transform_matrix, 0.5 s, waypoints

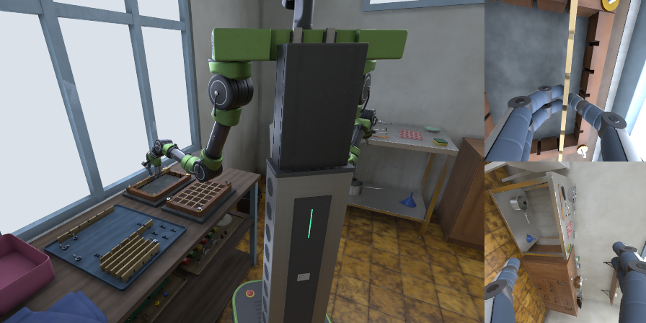R 432 -609 306, 65 -71 -28, 19 -21 96, 126, tips 0 -75 146, 12 74 147, -12 74 147. L 537 630 77, 12 17 -98, 60 77 21, 1, tips 0 10 145, 12 -9 146, -12 -8 146. Base. Camera -791 317 721, 91 -14 -40, -15 -99 -1
right matrix: 0.741 0.185 0.646 0.432 0.672 -0.207 -0.711 -0.609 0.002 0.961 -0.277 0.306; gripper: 0.126; thumb: 0.000 -0.075 0.146; index: 0.012 0.074 0.147; middle: -0.012 0.074 0.147
left matrix: -0.789 0.602 0.121 0.537 0.614 0.770 0.174 0.630 0.011 0.211 -0.977 0.077; gripper: 0.001; thumb: 0.000 0.010 0.145; index: 0.012 -0.009 0.146; middle: -0.012 -0.008 0.146
base: 0.000 0.000 0.000

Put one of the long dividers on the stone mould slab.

right matrix: 0.741 0.185 0.646 0.433 0.672 -0.206 -0.712 -0.609 0.001 0.961 -0.277 0.306
left matrix: -0.795 0.601 0.081 0.538 0.606 0.787 0.117 0.626 0.007 0.142 -0.990 0.071; gripper: 0.000; thumb: 0.000 0.002 0.142; index: 0.012 -0.001 0.143; middle: -0.012 0.000 0.143
